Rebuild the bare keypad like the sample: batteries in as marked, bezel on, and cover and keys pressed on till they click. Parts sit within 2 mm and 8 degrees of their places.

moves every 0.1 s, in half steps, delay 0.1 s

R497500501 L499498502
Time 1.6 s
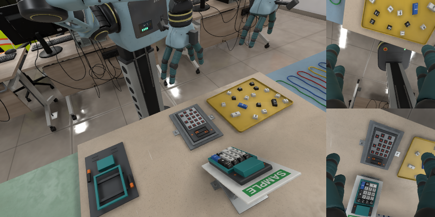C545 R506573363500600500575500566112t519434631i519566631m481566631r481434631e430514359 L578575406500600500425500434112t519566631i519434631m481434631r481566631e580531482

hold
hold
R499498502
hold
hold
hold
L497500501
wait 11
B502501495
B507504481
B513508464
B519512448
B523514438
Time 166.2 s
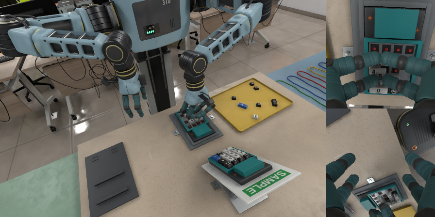C545 R464602356500600500504500600070t519457631i519543631m481543631r481457631e389535369 L517625355507599485408501460000t519506608i519493608m481490610r481510610e571550409

hold
L499500502499502502500
hold
hold
hold
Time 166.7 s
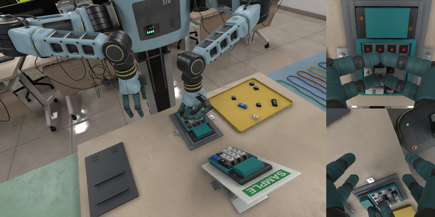C545 R464602356500600500504500600070t519457631i519543631m481543631r481457631e389535369 L516625354507599484408500462000t519506608i519493608m481490610r481510610e571550408

hold
hold
L502498505
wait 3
L501502503
L501506503
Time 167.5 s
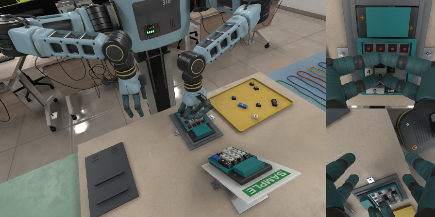C545 R464602356500600500504500600070t519457631i519543631m481543631r481457631e389535369 L516625355507599484408500462000t519506608i519493608m481490610r481510610e571550409

L500514504
L500520504
L500524504
L501526503
L503526503
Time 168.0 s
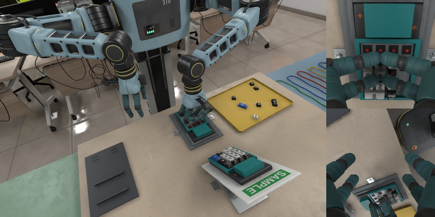C545 R464602356500600500504500600070t519457631i519543631m481543631r481457631e389535369 L516628355506599485408500462000t519506608i519493608m481490609r481510609e571552408

L503528503m500504498
L503528503
hold
hold
L503522503
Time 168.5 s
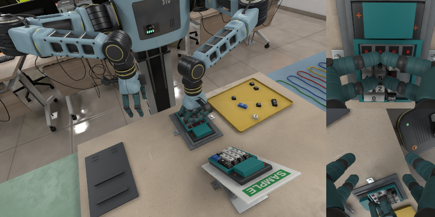C545 R464602357500600500504500600070t519457631i519543631m481543631r481457631e390535369 L516629355506599486408500462000t519506608i519493608m481489606r481510607e570553408

L503514503
L503506503
L503500503
L503496503
hold
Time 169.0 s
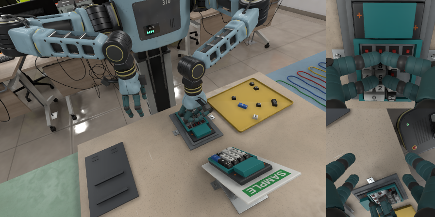C545 R464602356500600500504500600070t519457631i519543631m481543631r481457631e389535369 L516629355506599485408500462000t519506608i519493608m481490608r481510609e571552408

hold
hold
L501496503i500501499
L503492503498500499500t500502500i500499500m500501499r500499498
L505484504t500507501i500494501m500497500r500503499
L513476505498496499500t500509501i500491501m500494500r500506499
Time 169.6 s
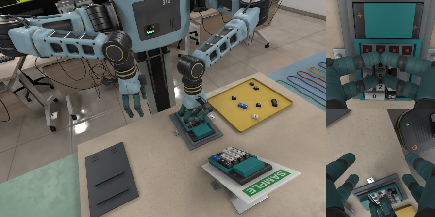C545 R464602356500600500504500600070t519457631i519543631m481543631r481457631e389535369 L516628355507599485408500462000t519507608i519492608m481490609r481510609e571551409

L533478509500488500500t500508500m500493500
L560486512500478500500m500495500
L592494519500468500500t500502500r500502500
L616498523500460500500
L632498527500454500500r500501500
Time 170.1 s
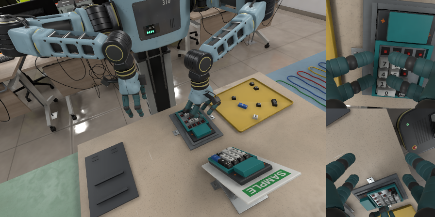C545 R464602356500600500504500600070t519457631i519543631m481543631r481457631e389535369 L527625357509598485414500449016t519516609i519484609m481484609r481516609e581549415

L639498530501450498500e569488564
L641500531501448498500
L641500531501448498500
L640500533501450498500
L638500532501450498500
